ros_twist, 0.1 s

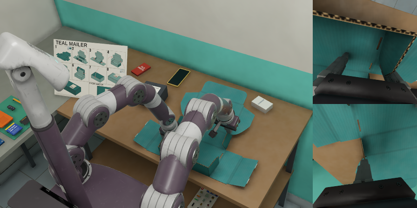R 650 -111 100, 36 1 -93, -3 100 0, 0. L 538 97 17, 23 1 -97, -3 100 0, 94. Base. Camera -350 -567 1311, 56 47 -69, 56 -82 -11

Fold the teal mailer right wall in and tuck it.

right_twist: {linear: {x: -0.109, y: -0.002, z: 0.003}, angular: {x: 0.00, y: 0.12, z: 0.00}}
right_gripper: {position: 0.000}
left_twist: {linear: {x: 0.000, y: 0.000, z: 0.000}, angular: {x: 0.00, y: 0.00, z: 0.00}}
left_gripper: {position: 0.094}
cmd_vel: {linear: {x: 0.000, y: 0.000}, angular: {z: 0.00}}
